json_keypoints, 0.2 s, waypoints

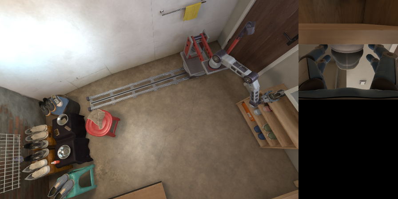R 949 487 667, -5 100 1, -100 -5 -3, 101, tips 19 -59 146, 18 58 147, -18 58 146, -18 -58 147. Base. Camera 1093 -1006 2340, -32 1 -95, 28 96 -8
{"arm": {"points": [955.2, 367.3, 666.3, 1010.1, 490.1, 668.9, 888.8, 484.3, 665.1], "thumb": [18.5, -59.1, 146.4], "index": [18.4, 58.4, 146.7], "middle": [-18.4, 58.3, 146.3], "ring": [-18.4, -58.4, 146.6]}, "base": [0.0, 0.0, 0.000]}

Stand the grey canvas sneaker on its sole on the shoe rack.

{"arm": {"points": [957.9, 329.5, 689.1, 1022.6, 452.5, 682.3, 881.8, 445.5, 678.6], "thumb": [18.5, -69.6, 146.4], "index": [18.4, 69.4, 146.7], "middle": [-18.4, 69.3, 146.3], "ring": [-18.4, -69.4, 146.6]}, "base": [0.0, -0.2, 0.000]}
